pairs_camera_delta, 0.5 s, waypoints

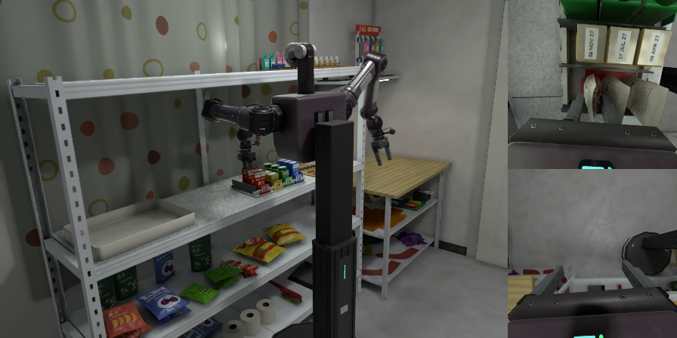R 703 -45 2028, 29 95 7, -67 25 -70, 110. L -33 20 2032, 8 96 28, 63 17 -76, 32. Base. Camera 633, -5 -97 -26

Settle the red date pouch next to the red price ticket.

R: position x=-1 y=+0 z=-1 | L: position x=+11 y=-67 z=-38 rotation rx=+9.3 ry=+2.3 rz=-10.8 | base forward=+0 left=+0 turn_left=+0.0
